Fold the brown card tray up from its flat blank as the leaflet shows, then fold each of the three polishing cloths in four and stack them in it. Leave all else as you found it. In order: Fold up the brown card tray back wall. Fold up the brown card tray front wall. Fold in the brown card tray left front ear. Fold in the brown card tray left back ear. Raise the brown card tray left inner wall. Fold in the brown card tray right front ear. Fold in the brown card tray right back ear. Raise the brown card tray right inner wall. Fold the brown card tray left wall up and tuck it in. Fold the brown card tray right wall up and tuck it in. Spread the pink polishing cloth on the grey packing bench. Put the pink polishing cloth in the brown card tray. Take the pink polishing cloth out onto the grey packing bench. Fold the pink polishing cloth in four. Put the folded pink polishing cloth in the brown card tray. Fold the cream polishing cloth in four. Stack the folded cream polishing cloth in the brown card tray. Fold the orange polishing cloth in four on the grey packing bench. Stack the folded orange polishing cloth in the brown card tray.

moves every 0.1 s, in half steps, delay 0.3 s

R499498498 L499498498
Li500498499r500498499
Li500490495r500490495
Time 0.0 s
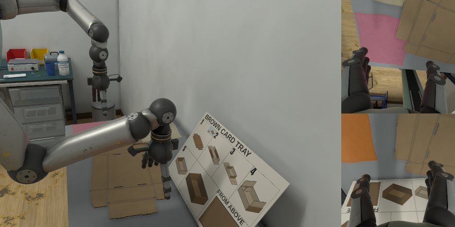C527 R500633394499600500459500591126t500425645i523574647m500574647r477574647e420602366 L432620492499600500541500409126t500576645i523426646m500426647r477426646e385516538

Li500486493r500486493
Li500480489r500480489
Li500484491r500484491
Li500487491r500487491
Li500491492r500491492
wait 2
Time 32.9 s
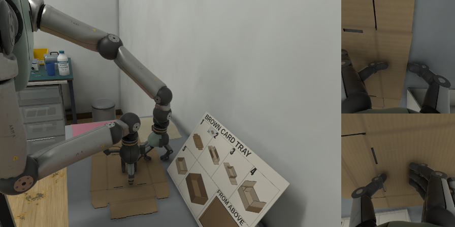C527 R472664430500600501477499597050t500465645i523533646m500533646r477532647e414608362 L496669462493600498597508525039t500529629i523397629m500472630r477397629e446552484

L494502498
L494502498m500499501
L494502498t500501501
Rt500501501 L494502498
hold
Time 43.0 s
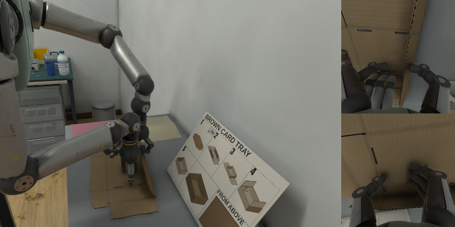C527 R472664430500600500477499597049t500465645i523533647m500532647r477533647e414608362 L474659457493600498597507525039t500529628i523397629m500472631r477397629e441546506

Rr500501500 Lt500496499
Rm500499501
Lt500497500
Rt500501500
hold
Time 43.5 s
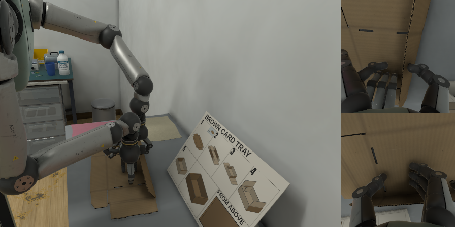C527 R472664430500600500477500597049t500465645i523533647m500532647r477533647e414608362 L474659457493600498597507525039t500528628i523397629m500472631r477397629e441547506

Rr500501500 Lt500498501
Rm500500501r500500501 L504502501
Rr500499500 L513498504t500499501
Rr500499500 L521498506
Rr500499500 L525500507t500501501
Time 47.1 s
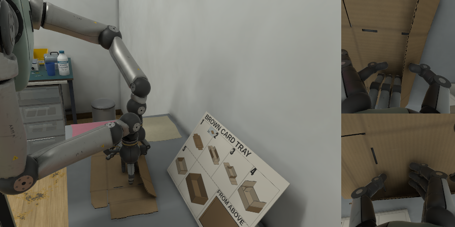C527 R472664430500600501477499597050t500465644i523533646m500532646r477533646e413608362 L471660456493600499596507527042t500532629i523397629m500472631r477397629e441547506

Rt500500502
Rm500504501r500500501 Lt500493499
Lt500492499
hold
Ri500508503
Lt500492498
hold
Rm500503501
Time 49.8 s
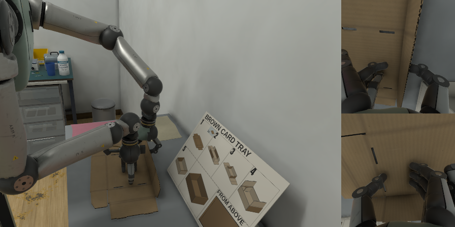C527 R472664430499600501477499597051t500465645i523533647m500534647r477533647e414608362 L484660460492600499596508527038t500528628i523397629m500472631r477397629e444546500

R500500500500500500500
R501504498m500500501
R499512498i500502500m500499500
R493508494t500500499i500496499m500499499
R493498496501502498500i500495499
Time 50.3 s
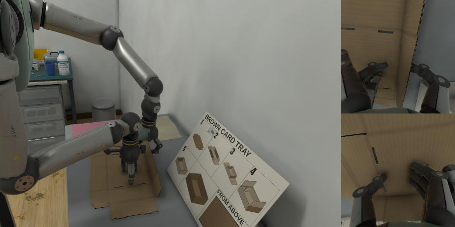C527 R473664430499600500477499597051t500465646i523538648m500534647r477533647e414608362 L485660460492600498596508527040t500530629i523397629m500472631r477397629e444546500

R487494494i500494499 L498500499
R481494495
R475500493
R474504495
R480504497
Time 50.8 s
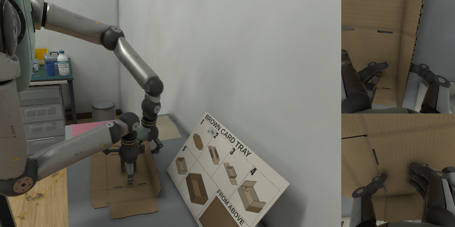C527 R471663429500600501478499597050t500465645i523533646m500533647r477533647e412608360 L485660460492600499596508527040t500530629i523397629m500472631r477397629e444546500

R490502497
hold
hold
hold
hold
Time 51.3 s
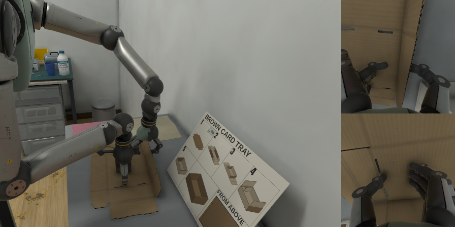C527 R467664428500600501478499597050t500465645i523533646m500533647r477533647e410607357 L484660460492600499596508527040t500530629i523397629m500472631r477397629e444546500

R498506499
R498516499
R498524499
R498526499i500501500
R499524498i500501501
R499520498t500502501i500502501
R499518498m500502501
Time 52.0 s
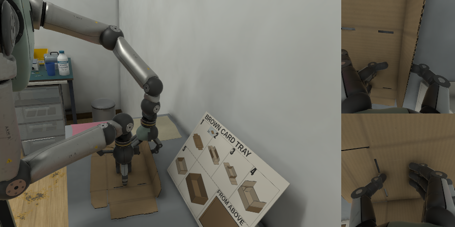C527 R467664428500600501478499597050t500464644i523532646m500532646r477532646e411607358 L484660460493600499596508527040t500530629i523397629m500472631r477397629e444546500

Rt500503501i500502502
Ri500503502
R499516498m500502501
Rm500502501
Rm500502501
Ri500503501
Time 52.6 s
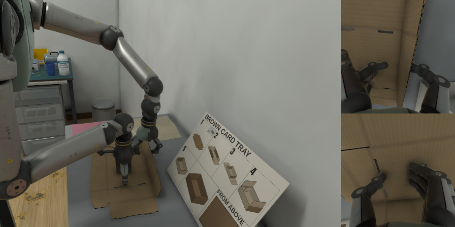C527 R467664428500600500478499597050t500465645i523532646m500532646r477533647e411608358 L484660460492600499596508527040t500530629i523397629m500472631r477397629e444546500

hold
Rt500503500
Rm500503500 L492496500498500499500
Rm500503500 L478490498
Ri500503501m500503500 L470488496
Rt500503501m500502501 L467492493t500499500
Ri500504501 L467498491499500502500
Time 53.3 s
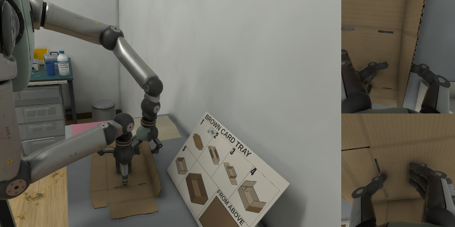C527 R467664428500600501478499597050t500465645i523533646m500533646r477533647e410607358 L482659459493600498596508526041t500530629i523397629m500472631r477397629e443546502

L467502491t500498499
L469506491
Rt500503500 L469510491
L471514492t500496499
Rm500500501 L473516493
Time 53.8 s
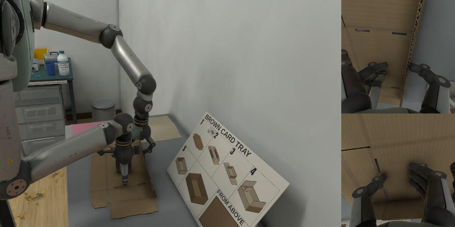C527 R467664428500600500478500597051t500465645i523533647m500534647r477533647e411607358 L475659457492600498596508526042t500532630i523397629m500472631r477397629e441546506

L477518494t500495499
L477520494t500494499
L477522494t500493499
Ri500504501 L475524493t500492499
L475524493t500491500
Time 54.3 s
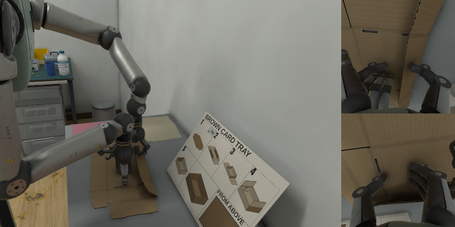C527 R467664428500600500478500597051t500465645i523533647m500534647r477533647e411607358 L471661456493600498596507527044t500533629i523397629m500472631r477397629e440548507

Rm500499500 Lt500490501
Lt500489501
R500516500r500499500 Lt500489502
Ri500505501 Lt500488502
Rt500503499 Lt500488502
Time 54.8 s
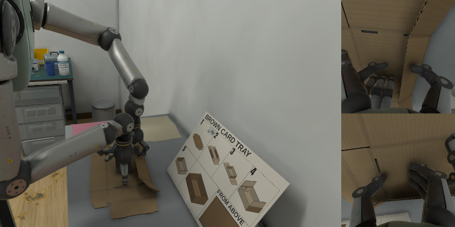C527 R467664428500600500477500597051t500465645i523533647m500534647r477533647e411607358 L470662456495600498596506527044t500533627i523397629m500472631r477397629e439549507

Lt500487502
Rt500504499
L477518494t500487502
R500514500t500504500 L481512495
Rm500499500 L488502497
L498494499t500488501
R500516500 L510488503
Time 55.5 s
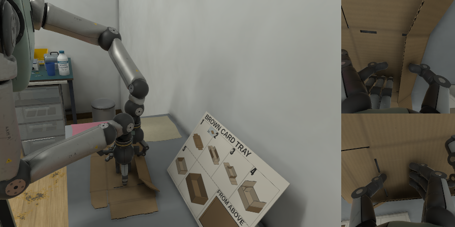C527 R467664428499600501477499597051t500465644i523533646m500533646r477533647e410607358 L470662456495600498596505527041t500530628i523397629m500472631r477397629e439549508

L519486505t500492499
Rm500499500 L527486507t500495498
Ri500506502m500499501 L531490509t500499498
L533494509t500502499
Rt500504501 L533496509t500505499
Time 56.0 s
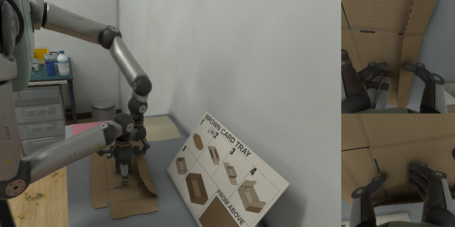C527 R467664428500600501477499597051t500465645i523533646m500533646r477533647e410608358 L474658457492600498596508527031t500520630i523397629m500472631r477397629e441546506

L531496509t500506500
L523490506t500507500
Rt500504500i500506501m500498500 L517480507t500506500
L511480505
L504490501
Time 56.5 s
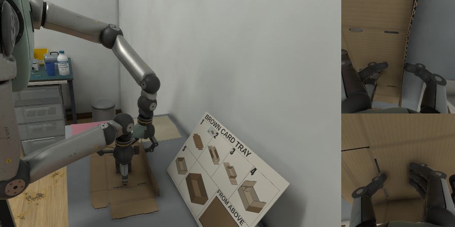C527 R467664428499600501477499597050t500465645i523533647m500533647r477533647e410607358 L482657459492600497596509526035t500524629i523397629m500472631r477397629e443545503

hold
L500500500
hold
R500514500 L496490499
R500508500 L492476498
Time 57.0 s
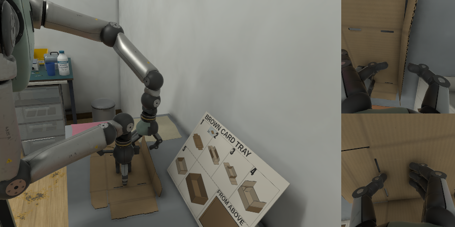C527 R467664428499600500477499597050t500465645i523533647m500533647r477533647e410607358 L484654460492600498596508526040t500529629i523397629m500472631r477397629e443543503

R500504500 L478474496501500498500
R498498499m500498500 L457488492502500494500
R498494499i500504500m500499500 L443498490502500492500e482496534
R496488499t500499500m500501500 L439498489503498490500
R500488500t500497500i500497499 L441498488503498490500
R506496502500498500500i500495499 L442500486502500492500
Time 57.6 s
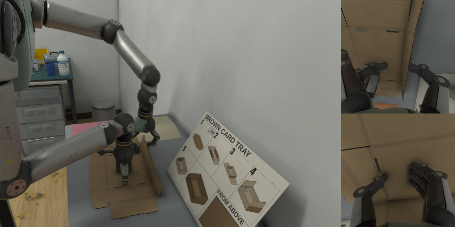C527 R467663428499600501478499597045t500469645i523538648m500532647r477533647e410608358 L476650459495600498596505527040t500529629i523397629m500472631r477397629e441541510

R510500503 L442506486502500494500
R510500503500498500500 L438514485
R510498503500496500500 L439518481
R508500502 L437518479
R508500502501498498500 L437518480
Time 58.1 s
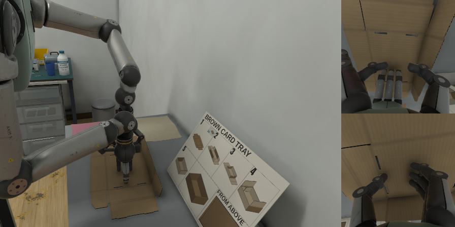C527 R469662429500600501476499597049t500466645i523534646m500533647r477533647e411608359 L461651455502600500596498527040t500529629i523397629m500472631r477397629e437544515

R510500501501498498500 L439518481
R510498501498498499500 L439520481e495522495
R510498503498498499500 L439518481e496522493
R510500503500498500500 L447524483e494526492
R508500502500498500500 L461532485
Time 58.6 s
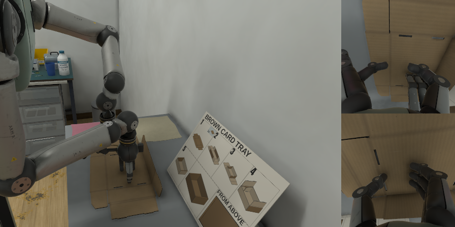C527 R471662429500600500474500597049t500466645i523534646m500533647r477533647e413608361 L446656450502600500596498527040t500529629i523397629m500472631r477397629e435550514

R506502502500498500500 L468538487
R502508501 L472538488
R498508499 L479528492
L488512497
R498500499
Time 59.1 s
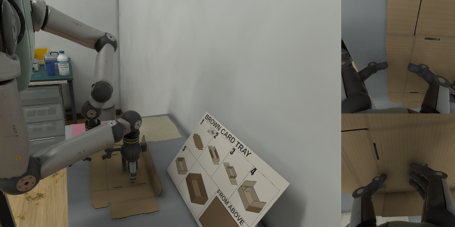C527 R474663430500600500472500596049t500466645i523534646m500533647r477533647e414608362 L434665446502600500596498527040t500529629i523397629m500472631r477397629e433558511

hold
hold
hold
hold
L499498498
hold
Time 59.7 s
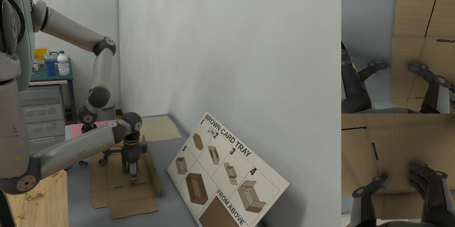C527 R474663430500600500472500596049t500466645i523534646m500533647r477533647e414608362 L432667446502600500596498527040t500529629i523397629m500472631r477397629e432559511

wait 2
R498504499
R498512499
R498518499
R499526498m500501500r500501500
R499530498
R499530496 L500500500
